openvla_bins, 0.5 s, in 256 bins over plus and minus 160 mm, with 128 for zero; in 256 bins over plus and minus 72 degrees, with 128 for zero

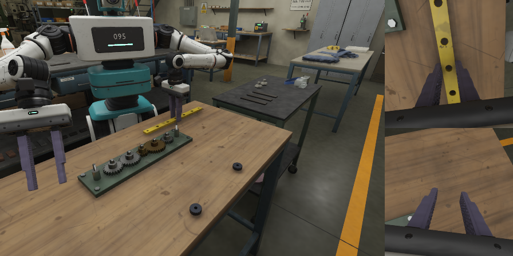R -319 118 465, 22 97 -9, -92 18 -36, 44. L -77 -48 982, -2 88 48, -75 -33 57, 26. Base. Camera 443, 2 -88 -48

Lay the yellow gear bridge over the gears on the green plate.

128 128 128 128 128 128 89 108 125 73 128 128 128 1 128 128 128
